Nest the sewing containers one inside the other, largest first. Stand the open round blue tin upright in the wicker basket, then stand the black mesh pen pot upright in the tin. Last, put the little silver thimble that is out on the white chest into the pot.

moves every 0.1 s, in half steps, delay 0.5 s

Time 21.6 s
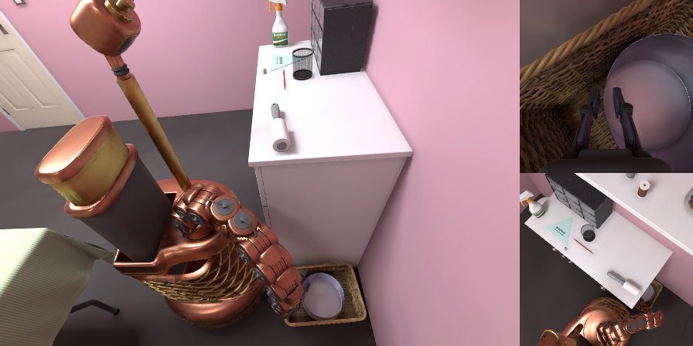C547 R516814346538578550584493447026e494705307

R499422502
R502410501502506501500
R503408500504516501540
R507402498507524500540
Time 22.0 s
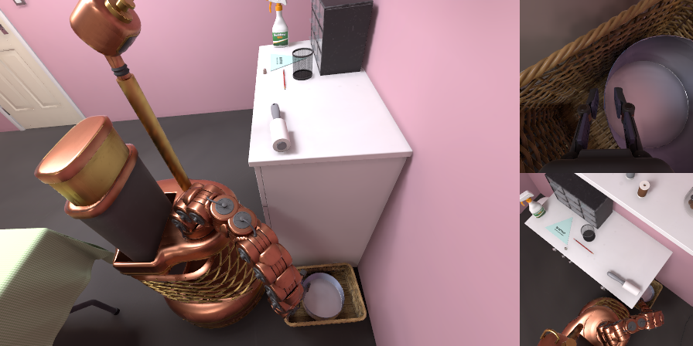C547 R516811346539578549584492446026e494702306

R512388497510528500540
R533378489508528499540e443398476
R545380486508530499540
R551382485510530500540
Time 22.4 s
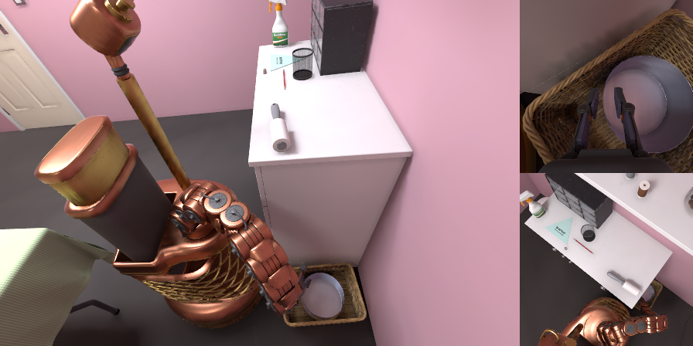C547 R516793345542577547581492442026e490686302

R550384482509530502540
R549380481508530499533
R540376490508530499500
R533374492506522499500
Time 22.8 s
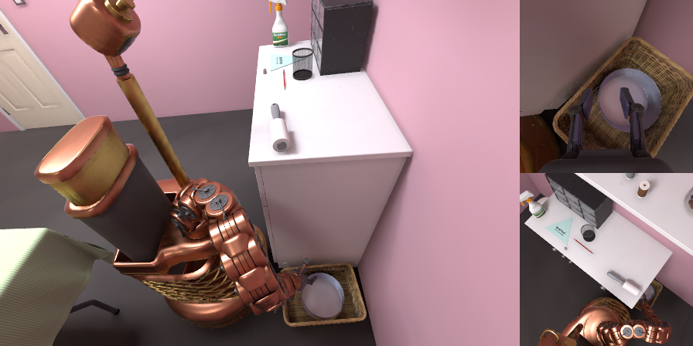C547 R522769344552575541566494425054e478666297

R524374495503510500500
R520372497503504500500
R517370497
R510370500
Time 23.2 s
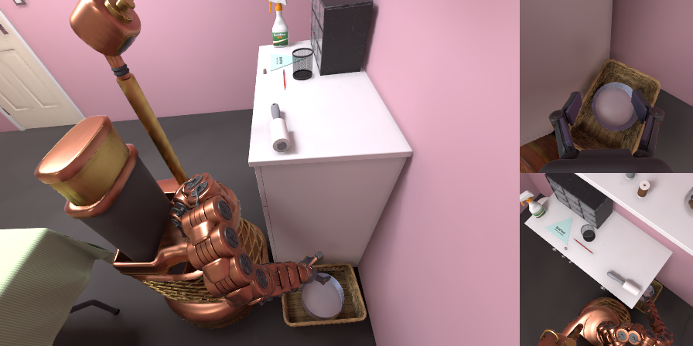C547 R532744340561572532548499412089e469648297

R502372501
R499372502
R499370502
R499370502e451420529
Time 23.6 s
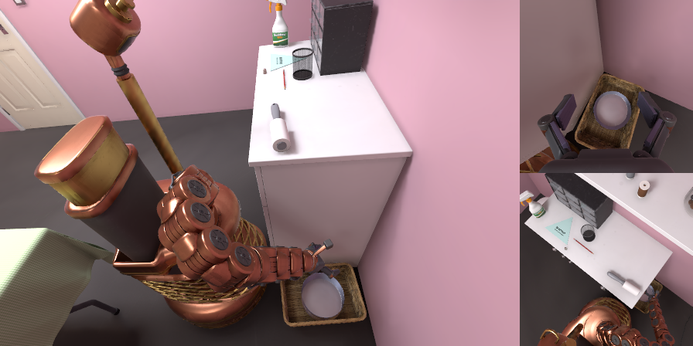C547 R536717339562572530543499410096e463626301

R498370503e456418532
R496370505e459424532
R498368503e460432528
R499370502e464438526
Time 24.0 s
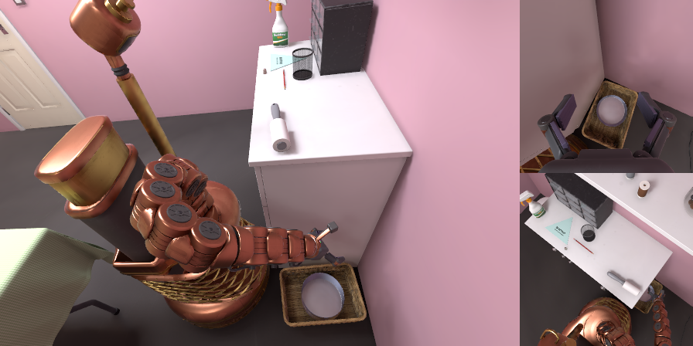C547 R536690340562572530543499410096e451607307

R499372502e469440525
R499370504e474440525
R498370509e479440525
R498370513500502500500e483438530
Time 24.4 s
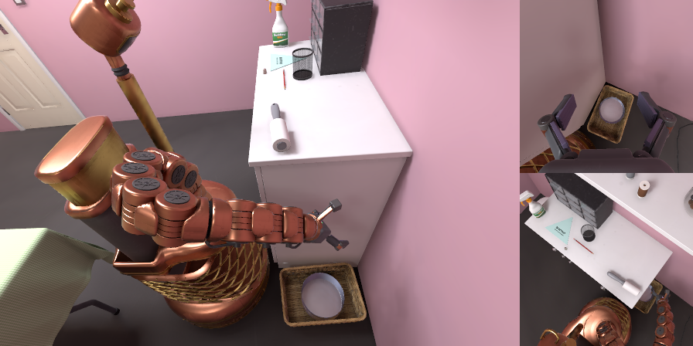C547 R535663341562572530544500410096e442591314

R499372519
R497374535
R496378546
R495388561
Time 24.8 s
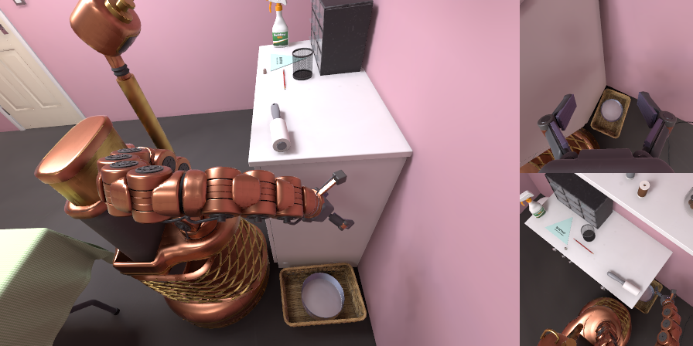C547 R535636342562572530544500410096e437578319

R495396574501498498500
R494408590503492500500e506454549
R494420602502486501500e513462547
R493438614500482500500e518468550
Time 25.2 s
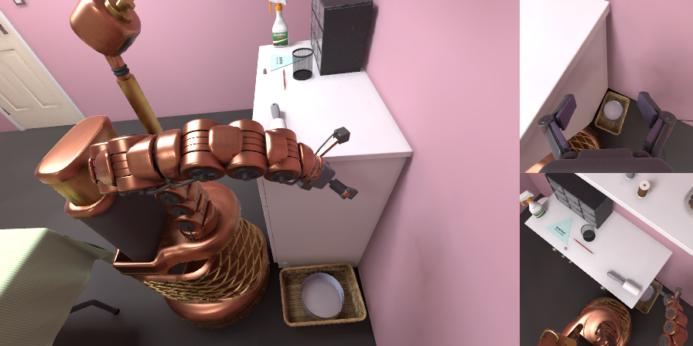C547 R534610349563572529543500410096e434564328

R494450620500482500500e517474555
R492466626501482498500e517478557
R493478631503484500500e518482560
R493488631502484501500e519486561
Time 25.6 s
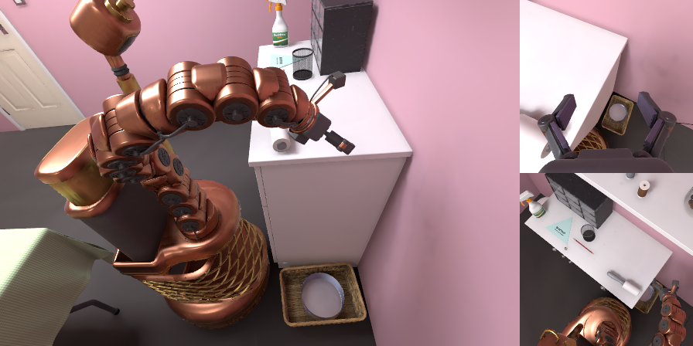C547 R532590366561572533548500412096e435554339

R493496631500484500500e521490563
R490500632501486498500
R492500633503486500500
R493502631503486500500
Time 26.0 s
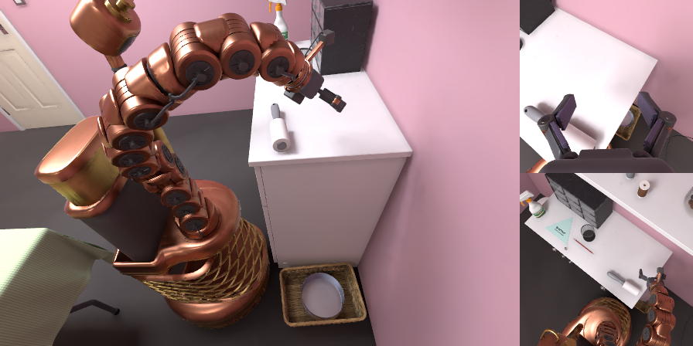C547 R530582392557572540558500418096e438549351

R493504631501484498500
R492504633501484498500
R492502633503486500500
R490504632503486500500e532508578
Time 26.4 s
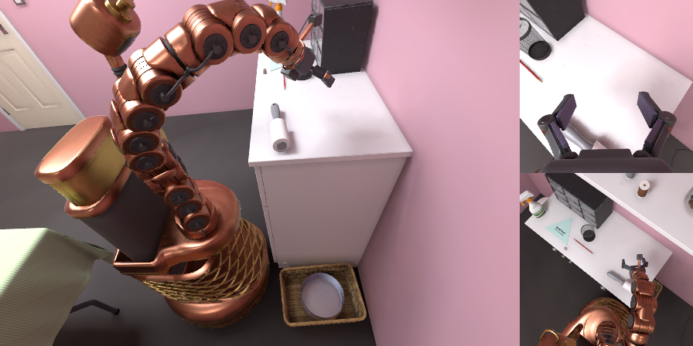C547 R528582419552572545566500425096e443546366

R492506633502486501500e535512581
R494506630501486498500
R496512626501488498500
R501518613503488500500
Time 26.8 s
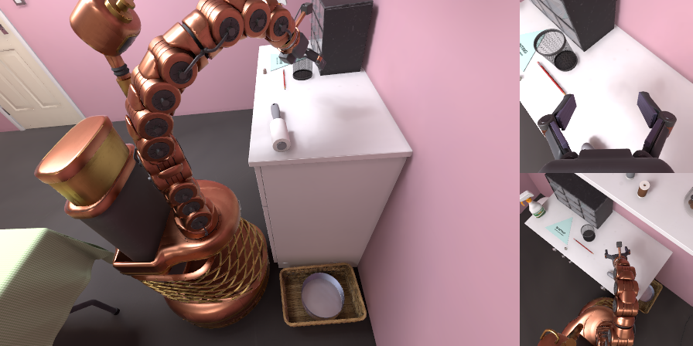C547 R527582446547572550573499432096e447546383

R507522595503488500500
R512528568503490500500
R513524547501492498500
R509518524
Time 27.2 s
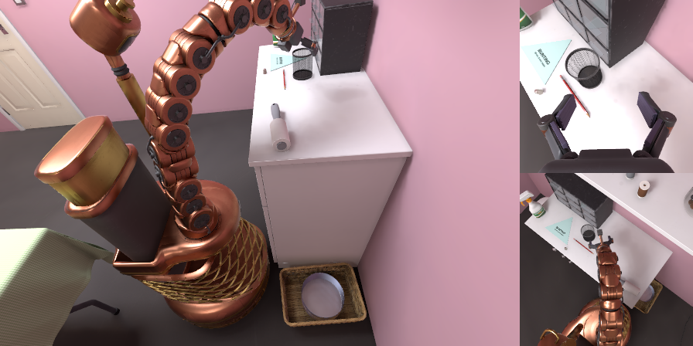C547 R525583473542573554579499439096e454549401

R503508510
hold
R500500500
hold
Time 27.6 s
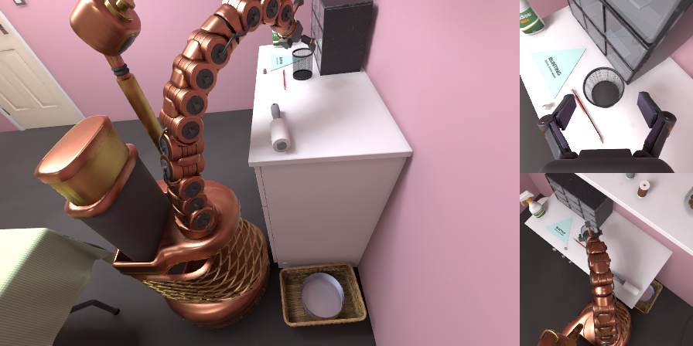C547 R527588488538572557583500445096e461554412

R503504502
R507518510
R511532518500498500500
R512542524
R513540522
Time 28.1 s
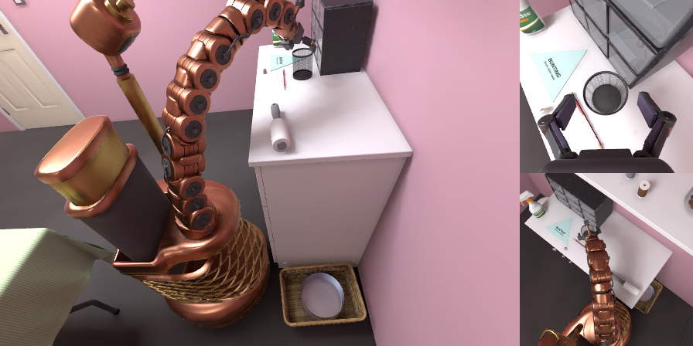C547 R527589490538572558584500445096e461554413

R511534518
R508526513
R504514508502500501500
hold
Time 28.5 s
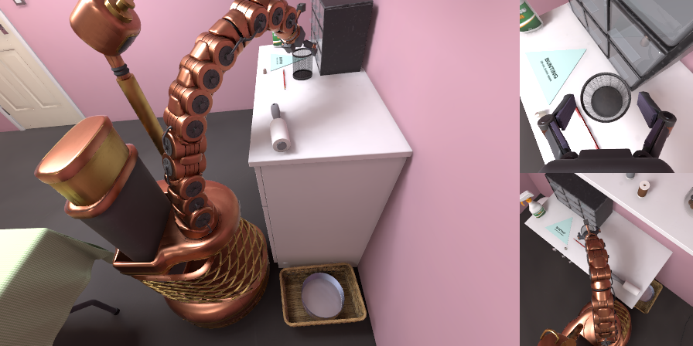C547 R529595493537572558584500446096e463557415

hold
R498500499500500500476
hold
R500500500
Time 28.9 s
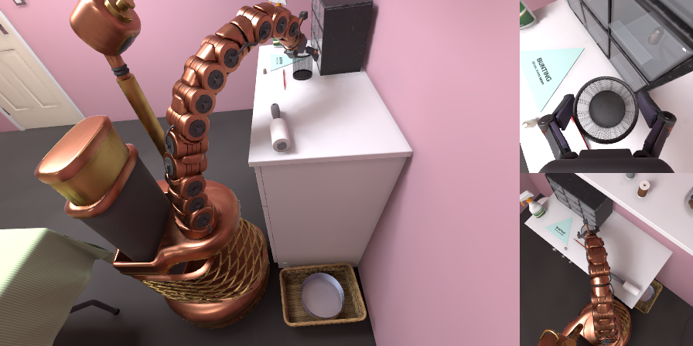C547 R531601496537572558584500446096e465559417

hold
hold
hold
hold
hold
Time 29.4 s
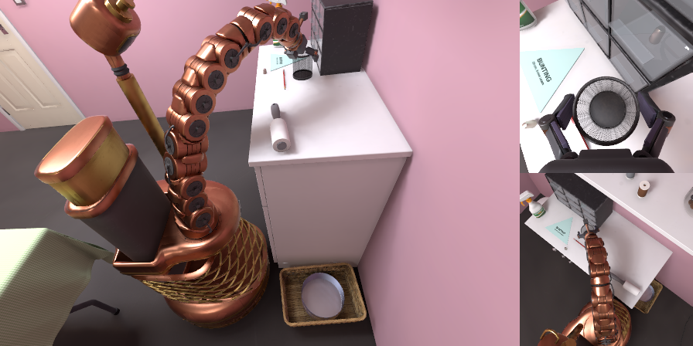C547 R531600496537572559584500446089e465559417

R500494500500500500490
R500474500
R500450497
R494434491
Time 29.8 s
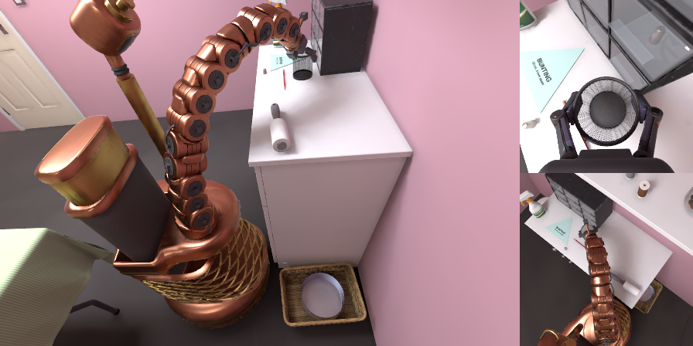C547 R531600496537572559584501446079e465559417

R492428484
R488442479
R488458479
R491480488
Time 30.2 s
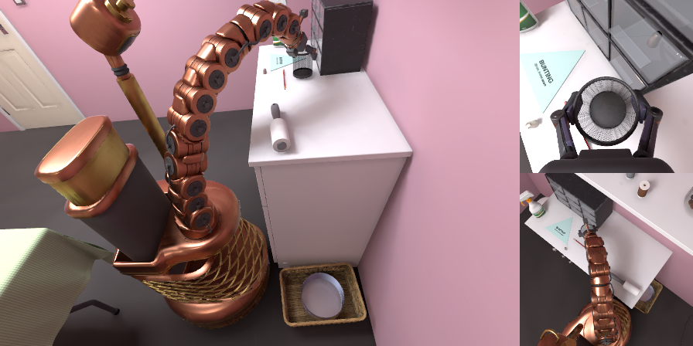C547 R531596496537572559584501446078e465558418

hold
R500498500
hold
hold
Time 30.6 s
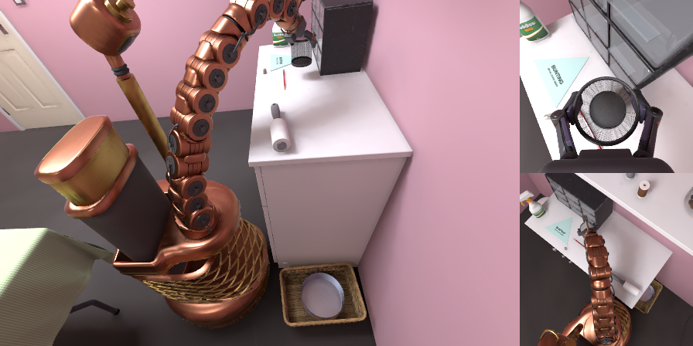C547 R529584492537572559584501446078e464555416

hold
R503498480
R505496456500502500500
R507494426500506500500
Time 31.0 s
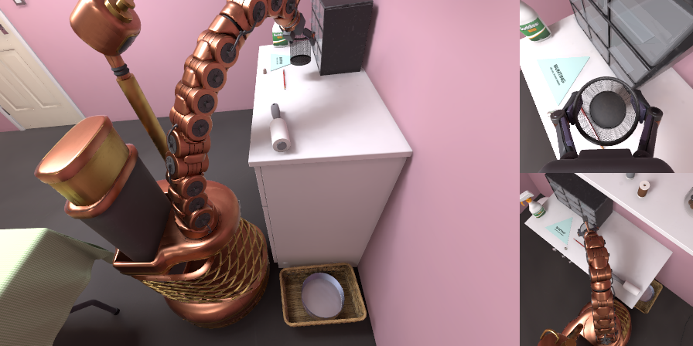C547 R528583492537572559584501446078e464555415

R512498407500506500500
R514492386500508500500
R515492379499508502500
R514490376497508500500e490488413
R515492375497508500500
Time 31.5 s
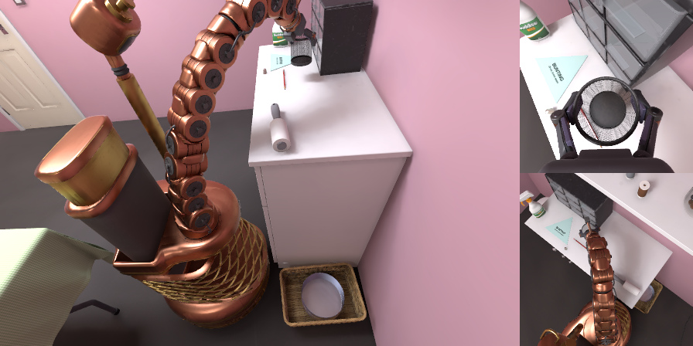C547 R529582486538571559584500445078e462553409

R516494377499508502500
R517490376499510502500
R517492376499510502500
R516494377497508500500
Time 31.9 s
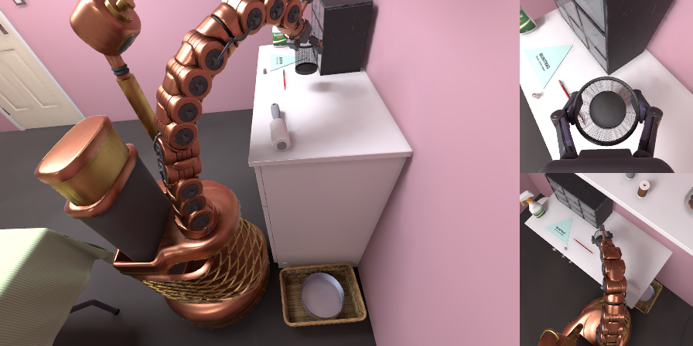C547 R532581463541571557581501441078e458549390

R515492375497508500500
R515492375497508500500
R518490374499510502500
R517492376499510502500
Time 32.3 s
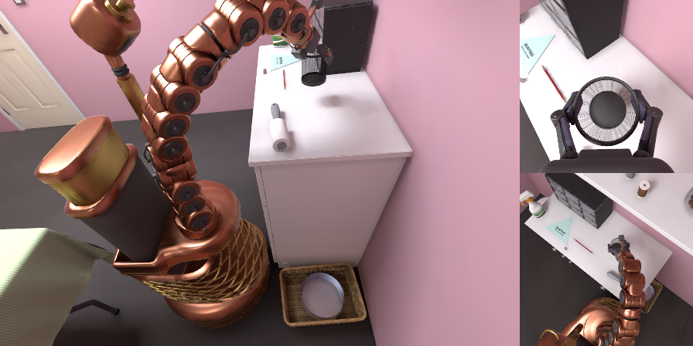C547 R535580437544571555577501436078e456548373

R517494376499510502500
R517496376499508502500
R517504376499508502500
R518508374497510500500
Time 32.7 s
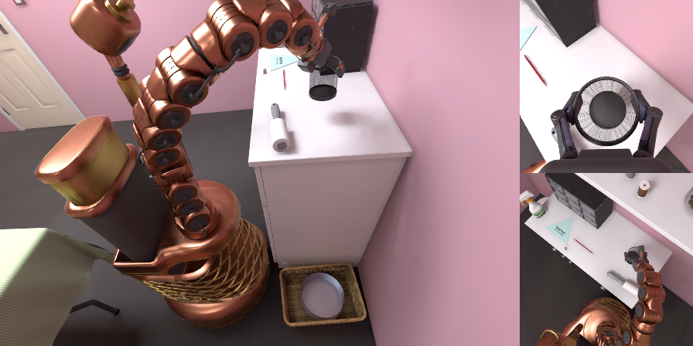C547 R538578411547571552574501432078e454549359

R516520377497510500500
R516530380499512502500
R517542383499512502500e505532446
R516558390499514502500e502538444
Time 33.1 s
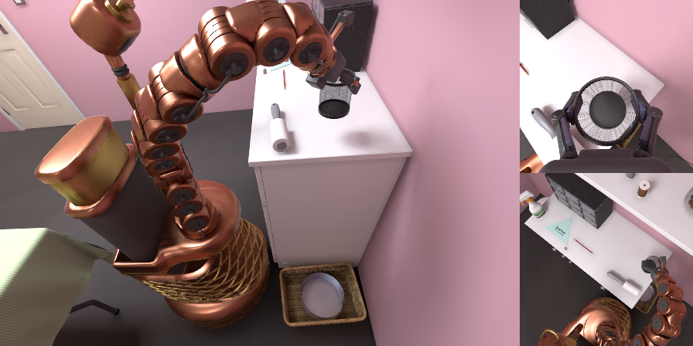C547 R541577386550571549570501428078e454552347

R515576402499516502500
R513590415497520500500
R509602430497522500500
R507610443500522500500
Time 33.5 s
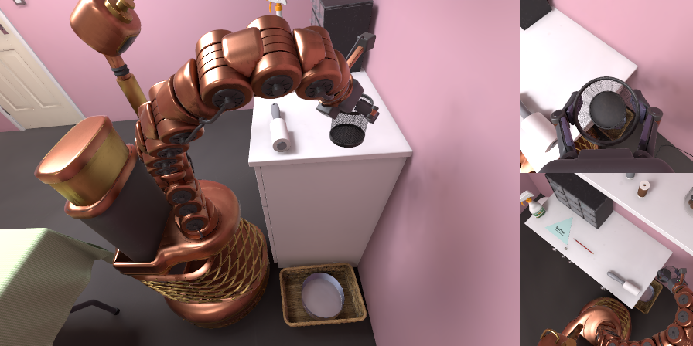C547 R544582360553572546564501423078e456556336

R506618458500522500500
R504620471499522502500
R503624482499520502500
R500626490499518502500e496550482
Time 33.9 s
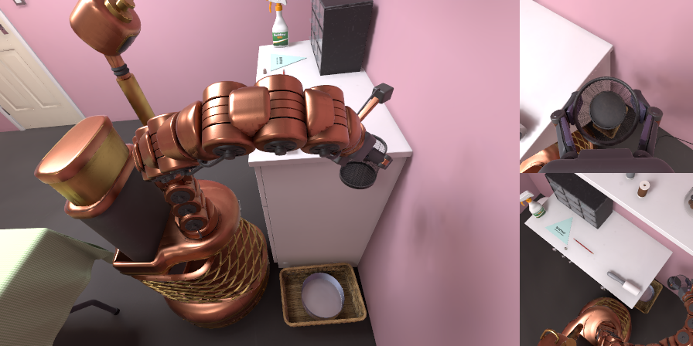C547 R547598341558572539555501416078e453565325

R500626497500516500500
R500624500500516500500
R500626500500518503500
R500626500502518501500
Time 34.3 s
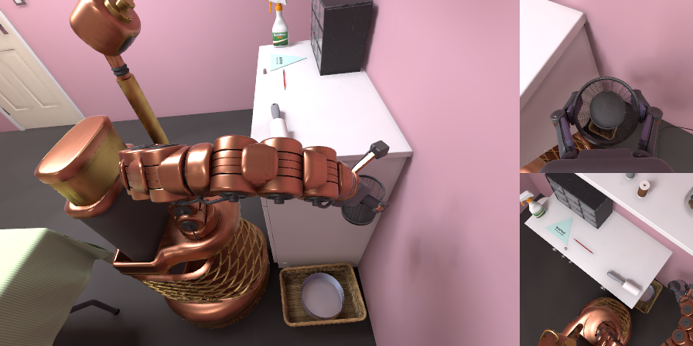C547 R548622334563572530542501409078e449575319

R500628503500516500500
R499628504500516500500
R498626503500516503500
R500628500499516502500
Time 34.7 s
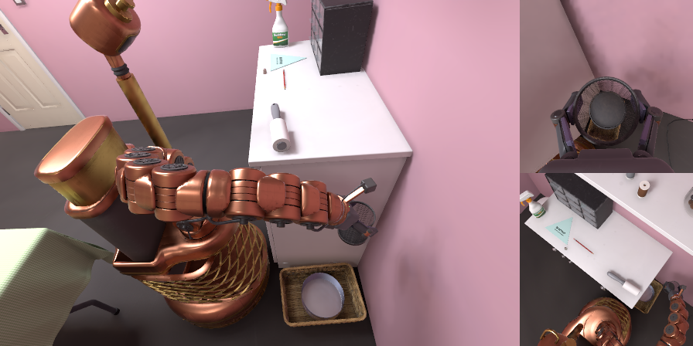C547 R549648333566572522531501405078e451584318

R499628502499516502500
R499628502500518500500e567578500
R497628500500516500500
R497628500499516502500
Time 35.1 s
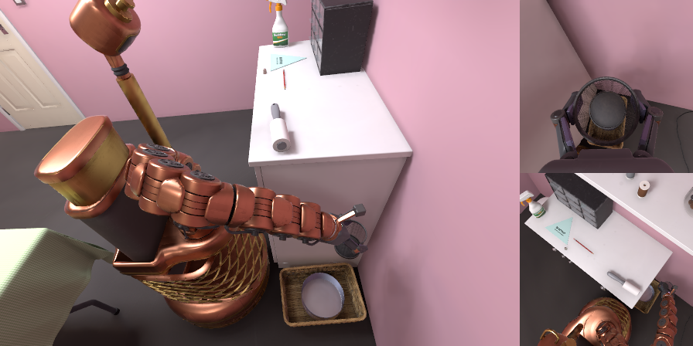C547 R549674334568571515520501402078e462592319

R496628502499514502500
R493626502499514502500
R489626502499514502500
R483620500499514502500
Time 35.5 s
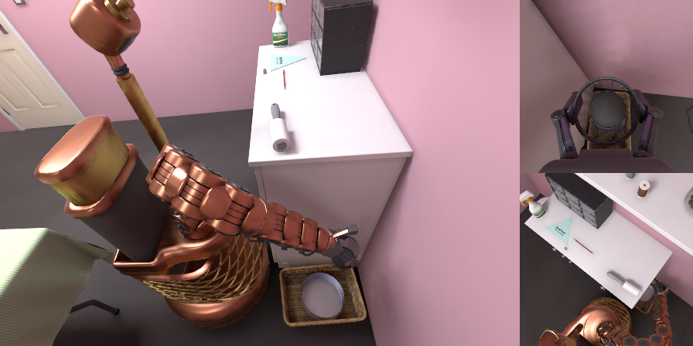C547 R549700335569572508509502400078e475608318

R472602497499510502500
R463580493
R454560491502486501500
R454546491502472501500
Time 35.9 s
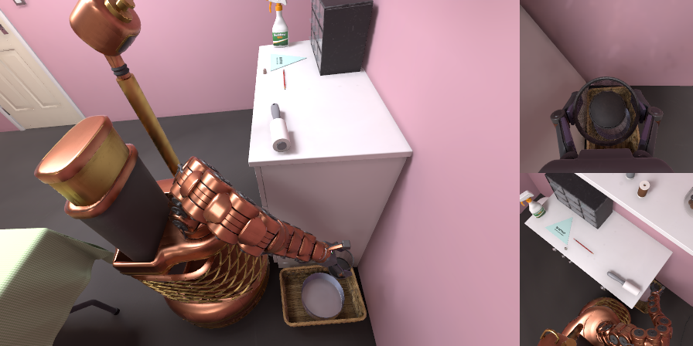C547 R549726335570572501499501400078e485630316

R459560492500466500500e493544455
R469580495499468502500
R478588499500474503500
R486576499499482502500
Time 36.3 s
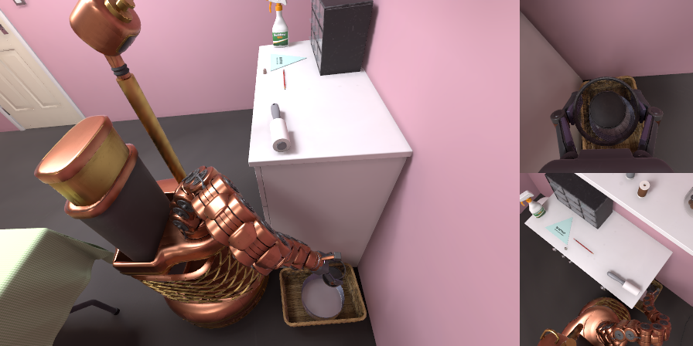C547 R543745335570572497495501400078e484648310

R491558498499486502500
R496540499500490500500
R497522500
hold
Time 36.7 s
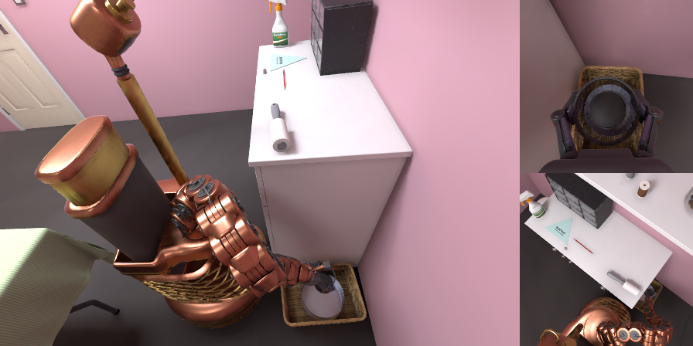C547 R536759333568572513518501402078e483661302

hold
hold
hold
R500518500
